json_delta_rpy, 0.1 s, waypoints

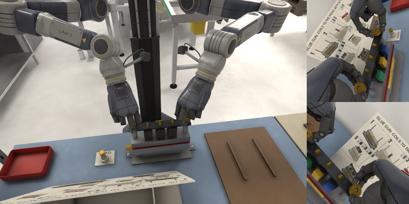R 529 -86 1032, -1 0 -100, 97 26 -1, 19, tips 16 30 124, 24 63 125, 7 64 125, -9 41 57, -21 41 52. L 530 86 1032, 0 0 -100, -68 73 0, 18, tips 17 -31 124, 24 -63 125, 6 -66 125, -10 -42 57, -22 -41 51. Base. Camera 920 -44 1483, -72 5 -69, 11 99 -4

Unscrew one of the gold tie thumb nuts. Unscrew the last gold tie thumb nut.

{"right": {"position": {"x": 0.5, "y": -0.1, "z": -0.6}, "rotation": {"roll": 0.4, "pitch": -0.4, "yaw": 25.3}, "grip": 0.05, "thumb": {"thumb_x": 0.1, "thumb_y": 22.8, "thumb_z": -8.1}, "index": {"index_x": -2.0, "index_y": -10.4, "index_z": -3.2}, "middle": {"middle_x": -0.9, "middle_y": -12.9, "middle_z": -5.3}, "ring": {"ring_x": -1.1, "ring_y": 0.9, "ring_z": -0.9}, "little": {"little_x": 0.1, "little_y": 0.5, "little_z": -0.5}}, "left": {"position": {"x": 1.8, "y": 1.5, "z": 0.3}, "rotation": {"roll": -0.1, "pitch": 0.0, "yaw": 25.4}, "grip": 0.04, "thumb": {"thumb_x": 0.0, "thumb_y": -22.9, "thumb_z": -8.0}, "index": {"index_x": -2.2, "index_y": 12.5, "index_z": -4.1}, "middle": {"middle_x": -0.3, "middle_y": 13.1, "middle_z": -5.0}, "ring": {"ring_x": -0.4, "ring_y": -1.3, "ring_z": -1.0}, "little": {"little_x": 0.0, "little_y": -1.0, "little_z": -1.1}}, "base": {"forward": -0.2, "left": 0.0, "turn_left": 0.0}}
